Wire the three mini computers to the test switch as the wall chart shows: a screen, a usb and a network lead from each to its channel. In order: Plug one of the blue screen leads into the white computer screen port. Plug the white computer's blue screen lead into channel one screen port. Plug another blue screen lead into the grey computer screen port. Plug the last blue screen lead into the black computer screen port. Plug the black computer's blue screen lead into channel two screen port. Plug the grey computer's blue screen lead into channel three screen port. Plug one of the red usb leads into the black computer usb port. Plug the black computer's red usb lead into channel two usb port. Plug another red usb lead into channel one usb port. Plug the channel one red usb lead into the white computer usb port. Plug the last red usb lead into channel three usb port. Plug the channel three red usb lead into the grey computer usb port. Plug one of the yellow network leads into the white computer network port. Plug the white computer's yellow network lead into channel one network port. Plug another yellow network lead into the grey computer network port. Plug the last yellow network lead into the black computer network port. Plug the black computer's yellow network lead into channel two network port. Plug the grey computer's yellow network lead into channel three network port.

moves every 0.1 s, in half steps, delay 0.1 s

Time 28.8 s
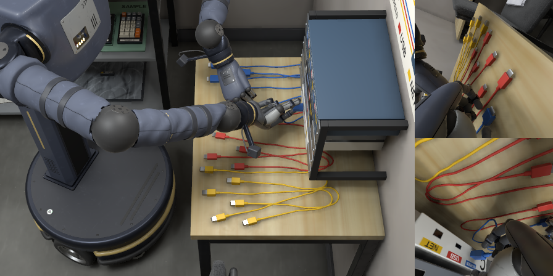C557 R545824484590496543493597523028t515517624i515577626m507543572r490540565l479539558e447758425 L516847503548587505490500599018t517476606i517430608m506457574r490460566l479461560e501796604

R470502485494488492500t500501500i500498500m499501505l500500501 L499518504t500497500i500503500r500499500
R456502476491482486500m500500501 Lt500497500i500499500
R450502476493476482500t500506500i500496500m500500499
R455504481491474477500t500505500i500495500m500500498 L500500500500500497500
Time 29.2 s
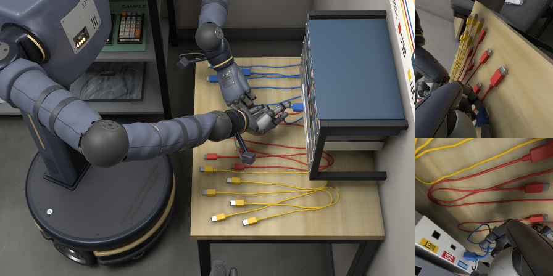C557 R537825480583490555500598518025t515519624i515575626m506544576r490540566l478539559e439764415 L516850504548587505490500599013t517472606i517432607m506457574r490459566l479461560e500797604

R463502486493474473500t500505500i500495500 Lt500497500
R469500492493476473500t500504500i500494500m500500499
R472500492493476473500t500504500i500495500
R472498495491474475500t500508498i500491498m500500499r500500499 Lt500498500
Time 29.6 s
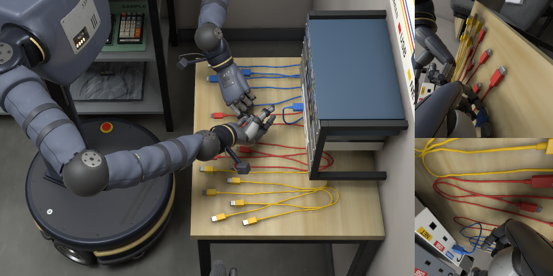C557 R528824479566478571518597513015t515525624i516568626m506544574r490540566l478539559e429776407 L516850504549587505490500599010t517469606i517432607m506457574r490459566l479461560e500797604

R473500493490472476500t500502500i500498500m501500500r500499500e470532485 L500498500501502499500
R475498495490472479500t500507498i500492498m500500499r500500499l501500499e477520489 L497482500504506496500
R475498495489472480500t500497501i500502501m500500501r500500501l501500500e483512492 L497466500506510494500t500501499i500502499
R472498495486472483500t500498500 L496460499510518493500t501496497i501507497m500500498r500500498l500499498
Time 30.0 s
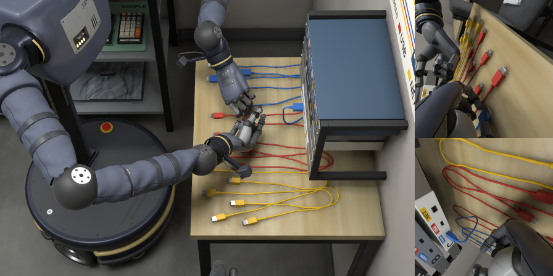C557 R522824478546476585531595510009t515529624i516564625m506543574r490540566l479539559e424781404 L516845504552585505496497600009t517468606i517432607m506457574r490459566l479461560e501795604

R473494496483472486500t500496501m500500501 L491466497515524490500t500498500i500505500m500500501r500501500l501500500
R474494495480472489500 L490474496517528489500i500503501m500500501
R476494496479470490500i499501500 L489482494518530487500i500503502r500500501l500500501
R477494497479470490500 L487486493518530487500i500504501
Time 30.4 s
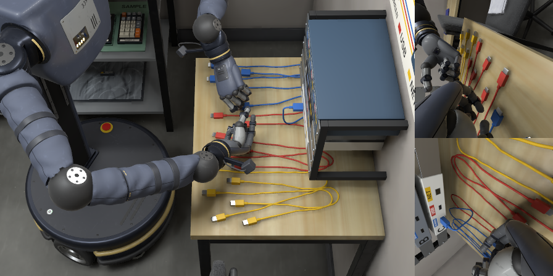C557 R515823477525486596537593503014t515526624i515566626m506544575r490540566l479539559e424777403 L514839503561579503516484597004t517466606i518438608m506457574r490460566l479461559e504789602

R479494502479470490500 L486488494518530487500t500499500i500505500
R483494503480470489500 L486488494518530487500t500498500i500505500
R486494506482470487500 L486486494518530487500t500497500i500505500e513472482
R490494510484468485500 L487486496518530487500i500505500e511472480
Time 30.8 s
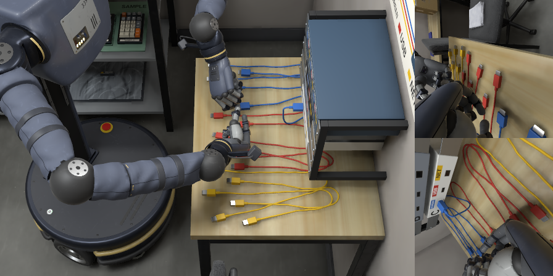C557 R511823478505498600544590500014t515526624i515567626m506544575r490540566l479539559e426773405 L511837501568573500532470590000t517464606i518443608m506457574r490460566l478461560e506784599

R493494513486468483500 L489486494518530487500t500498500i500505500e511472483
R494494514486468483500 L489488494518530487500t500498500i501505500
R496494516486468483500 L487488496518530487500t500498500
R496494516487470482500e524488518 L487486496518530487500t500497500
